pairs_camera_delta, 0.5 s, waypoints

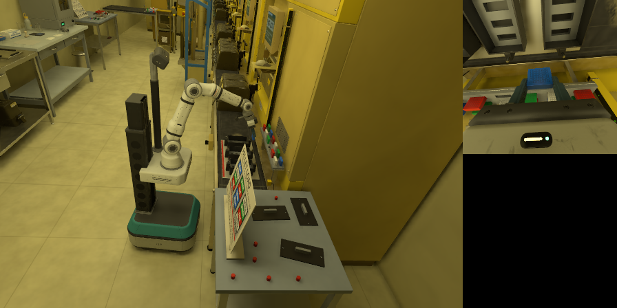R 158 -146 1879, 27 78 56, -6 -57 82, 50. Base. Camera 1048, 10 -82 -56

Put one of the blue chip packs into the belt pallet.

position x=-57 y=-4 z=+70 rotation rx=+0.2 ry=-0.2 rz=+0.1 grip=-10 | base forward=+0 left=+0 turn_left=+0.0
